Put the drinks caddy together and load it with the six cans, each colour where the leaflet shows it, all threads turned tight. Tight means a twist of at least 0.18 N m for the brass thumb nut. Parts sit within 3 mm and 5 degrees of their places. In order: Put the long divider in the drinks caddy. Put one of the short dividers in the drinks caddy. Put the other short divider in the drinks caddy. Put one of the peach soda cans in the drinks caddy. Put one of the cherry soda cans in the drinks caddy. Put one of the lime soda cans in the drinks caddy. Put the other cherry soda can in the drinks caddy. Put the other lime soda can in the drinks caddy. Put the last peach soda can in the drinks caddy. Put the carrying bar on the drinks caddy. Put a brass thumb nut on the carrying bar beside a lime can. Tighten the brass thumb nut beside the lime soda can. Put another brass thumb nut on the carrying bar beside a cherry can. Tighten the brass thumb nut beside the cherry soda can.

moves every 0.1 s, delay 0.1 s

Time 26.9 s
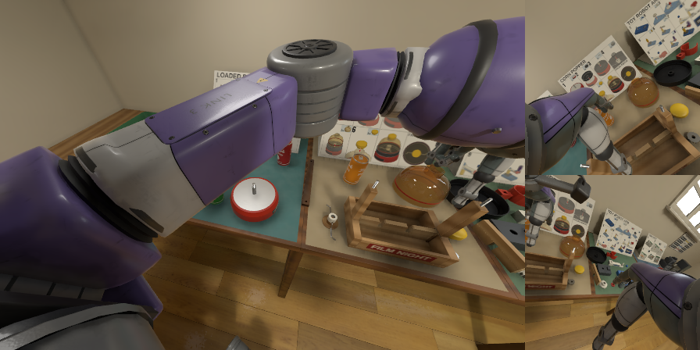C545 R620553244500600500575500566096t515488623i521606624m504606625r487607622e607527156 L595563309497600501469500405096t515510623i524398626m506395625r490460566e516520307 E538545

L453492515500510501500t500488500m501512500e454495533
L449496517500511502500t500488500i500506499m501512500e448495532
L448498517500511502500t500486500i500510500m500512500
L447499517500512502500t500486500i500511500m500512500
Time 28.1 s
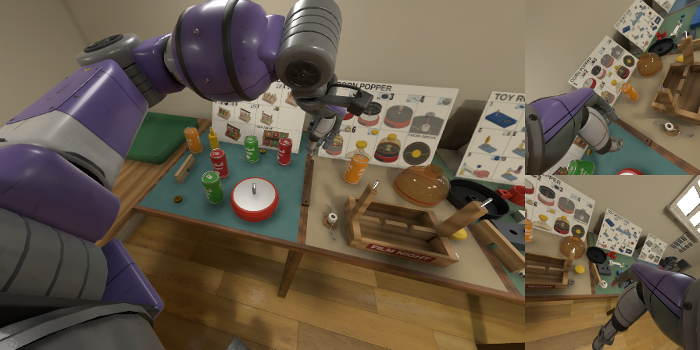C545 R620553244500600500575500566096t515488623i521606624m504606625r487607622e607527156 L532558329494600506429500430031t515476624i524429625m506429625r490460566e444522327 E538545

L447500517500512501500
L447500517500511501500
L448500517501511501500
L447500518501511501500
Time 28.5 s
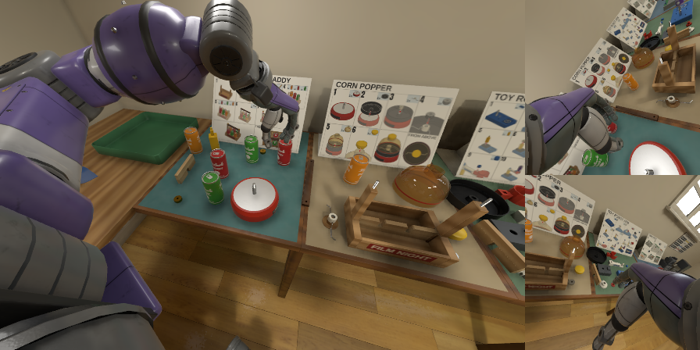C545 R620553244500600500575500566096t515488623i521606624m504606625r487607622e607527156 L509558336494599509418500443032t515477624i524429626m506429625r490460566e418526316 E538545

L446500518501511501500
L447500517501511501500
L447500517502512501500
L448500517502512501500e479506473
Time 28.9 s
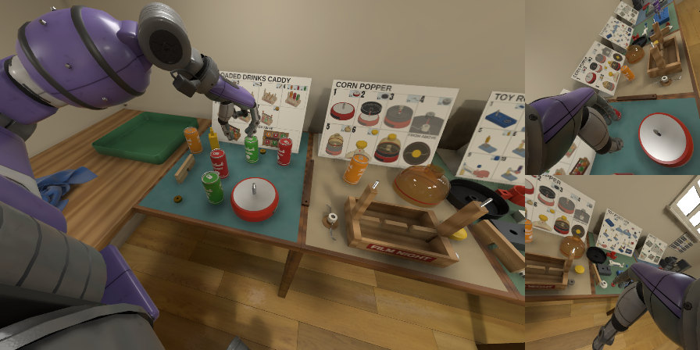C545 R620553244500600500575500566096t515488623i521606624m504606625r487607622e607527156 L486558344495599511410500457032t515477624i524429626m506429625r490460566e401528300 E538545

L448500517501511501500e485508477
L446501517501511501500
L447503517501512502500
L447507517502512501500
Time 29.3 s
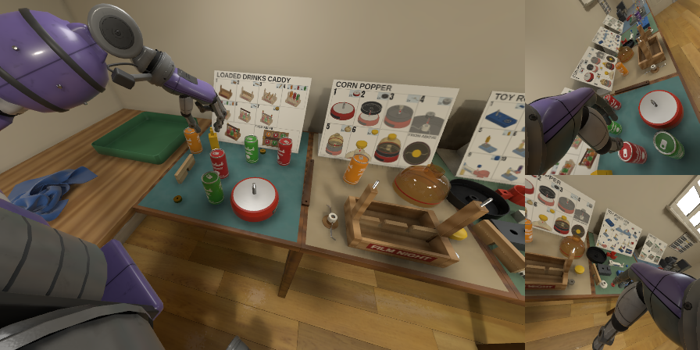C545 R620553244500600500575500566096t515488623i521606624m504606625r487607622e607527156 L464558351496599514404500473032t515477624i524429626m506429625r490460566e393530289 E538545

L450512516502511501500
L453520515502511501500e498505497
L456528514501512501500
L462537512501512501500
